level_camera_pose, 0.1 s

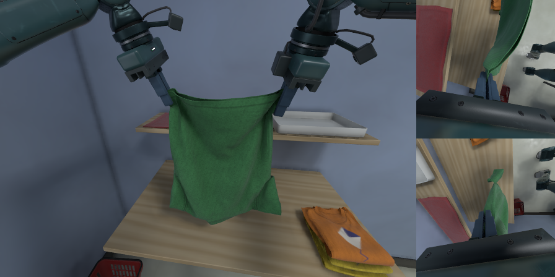R 161 89 362, -9 94 33, -13 32 -94, 3. L -97 72 395, 32 91 25, -14 31 -94, 3. Base. Head 8 24. Camera 1376, 0 41 91, 100 0 0
R540522340491594533487532406003 L476518349532591525486531406003 B500500500 E500500

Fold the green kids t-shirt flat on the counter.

R540522340491594533487532406002 L476518349532591525486531406000
